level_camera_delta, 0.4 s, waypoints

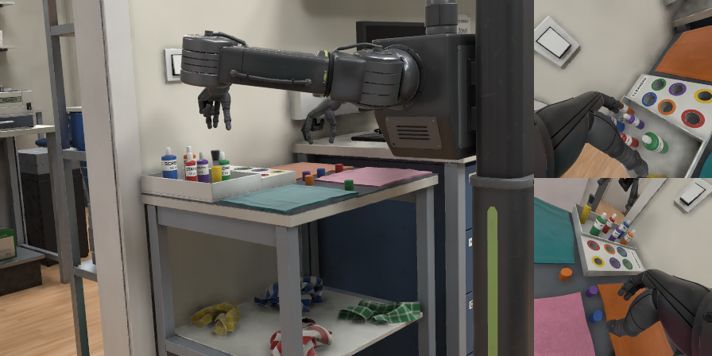R 135 192 1846, -1 100 0, -100 0 7, 42, tips 13 12 105, 20 66 106, 5 67 105, -9 34 56, -18 33 50. L -120 127 1676, 0 100 0, 45 0 -89, 81, tips 13 11 103, 20 -89 104, 5 -90 105, -8 -33 55, -18 -33 50. Base. Camera 1095, -1 15 99, 100 5 0

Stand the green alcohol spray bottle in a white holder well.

R500500500t500500500i500500500m500500500r500500500l500500499 L500521500500500500481t500486501i500514501m500515500r500500500l500500500 B501501500
